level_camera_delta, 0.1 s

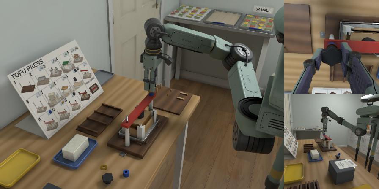R 48 617 1044, 0 100 0, -41 0 -91, 35. Base. Camera 802, 1 54 84, 100 -1 0

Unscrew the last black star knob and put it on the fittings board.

R508485506500502500491 B500500500
